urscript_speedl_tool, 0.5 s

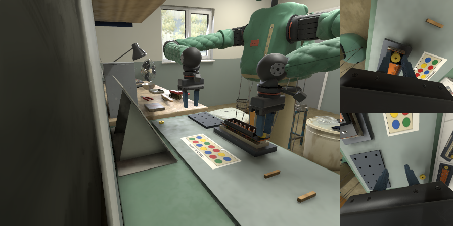R 91 208 789, 0 100 1, -91 0 -41, 44. L 312 246 552, 0 100 0, -89 0 -45, 31. Base. Camera 1193, -1 30 95, 100 3 0

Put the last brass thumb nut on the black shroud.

speedl(in_tool([-0.177, 0.148, 0.029, -0.01, 0.01, -0.27]), a=5) # right
rq_move(153) # right
speedl(in_tool([0.013, 0.131, -0.073, 0.00, 0.00, 0.00]), a=5) # left
rq_move(184) # left
set_base([0.000, 0.000, 0.000])
